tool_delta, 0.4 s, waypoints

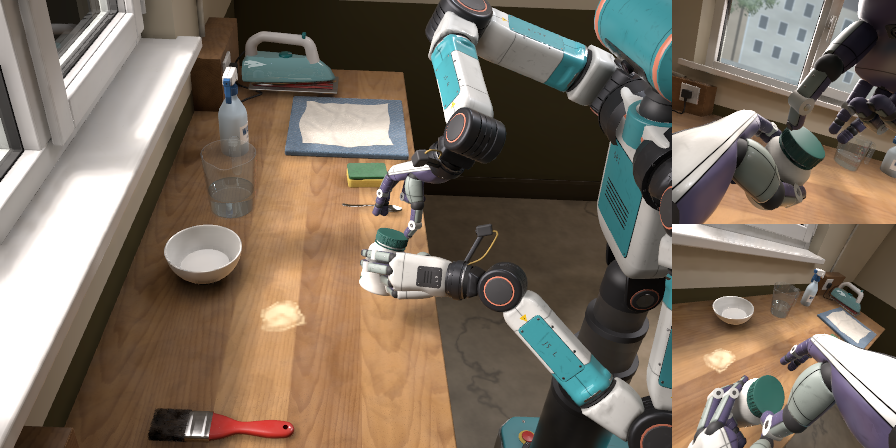R 124 688 948, -20 95 -24, -50 11 86, 70, tips 15 5 122, 24 90 122, 6 90 123, -8 31 78, -18 32 70. L 106 755 922, -49 45 75, 87 31 38, 56, tips 14 -9 123, 23 -80 123, 5 -81 123, -8 -28 64, -17 -31 57. Camera 897, 2 59 80, 100 -3 0

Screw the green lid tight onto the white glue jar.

R483533439494484500506t500497500i500503499m500504500r500500500l500500501 L481478484503501493485t505447478i498532494m500525492r500500498l501500501
